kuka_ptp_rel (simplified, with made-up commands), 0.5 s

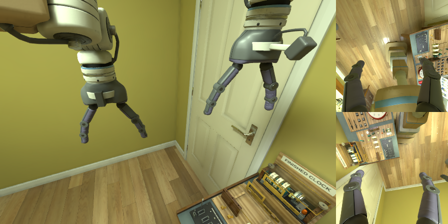R joints 162 0 -144 76 -84 79 41, 352 -211 617, 0 0 -100, 0 100 0, 126, tips 0 -74 146, 0 74 147. L joints 150 -9 -138 75 -46 70 -93, 402 83 529, 0 0 -100, 0 -100 0, 126, tips 0 75 146, 0 -74 147. Torso joints 669. Base. Head -8 29. Camera 107 -14 756, 86 -12 -49, -14 -99 0

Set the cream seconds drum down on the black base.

R: PTP_REL {A1 -0.01, A2 -0.03, A3 -0.05, A4 -0.03, A5 0.02, A6 0.03, A7 -0.02}
SET_base({forward 43.5, left -10.7, turn_left 2.78})
